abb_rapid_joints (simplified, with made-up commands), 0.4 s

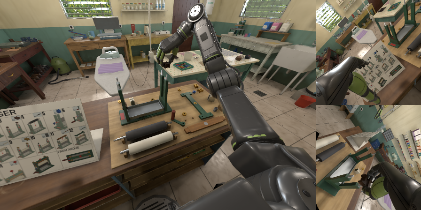R joints 91 28 -30 45 81 -108 -78, 605 -266 323, 31 3 -95, -3 100 3, 23, tips 15 28 124, 21 66 125, 4 66 125, -13 61 121, -27 63 109. L joints 105 80 -55 120 101 -98 28, 352 327 344, 1 0 -100, -97 26 -1, 96, tips 15 12 123, 21 -106 124, 4 -106 125, -13 -107 122, -28 -104 102. Torso joints 435. Base. Head -21 42. Camera 101 -29 531, 69 -27 -67, -36 -93 0
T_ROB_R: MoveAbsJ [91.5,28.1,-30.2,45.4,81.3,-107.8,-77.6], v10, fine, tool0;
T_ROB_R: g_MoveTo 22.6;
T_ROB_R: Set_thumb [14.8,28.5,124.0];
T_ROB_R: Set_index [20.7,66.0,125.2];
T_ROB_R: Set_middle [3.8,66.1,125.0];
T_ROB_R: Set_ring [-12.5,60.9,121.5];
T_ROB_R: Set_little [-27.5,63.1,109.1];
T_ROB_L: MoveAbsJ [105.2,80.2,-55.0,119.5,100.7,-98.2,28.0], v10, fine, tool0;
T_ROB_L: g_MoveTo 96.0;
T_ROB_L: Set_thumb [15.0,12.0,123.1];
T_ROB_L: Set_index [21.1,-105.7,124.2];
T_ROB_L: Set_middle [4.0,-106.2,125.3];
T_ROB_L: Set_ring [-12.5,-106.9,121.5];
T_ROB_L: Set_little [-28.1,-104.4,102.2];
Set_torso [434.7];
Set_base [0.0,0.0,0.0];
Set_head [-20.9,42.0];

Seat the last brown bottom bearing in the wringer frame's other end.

T_ROB_R: MoveAbsJ [85.9,28.7,-30.1,51.0,80.9,-106.1,-76.1], v100, fine, tool0;
T_ROB_R: g_MoveTo 7.5;
T_ROB_R: Set_thumb [15.7,42.6,120.0];
T_ROB_R: Set_index [20.5,58.6,123.5];
T_ROB_R: Set_middle [4.2,61.4,123.5];
T_ROB_R: Set_ring [-12.5,60.4,121.4];
T_ROB_R: Set_little [-27.5,63.3,109.1];
Set_base [0.0,-0.1,0.0];
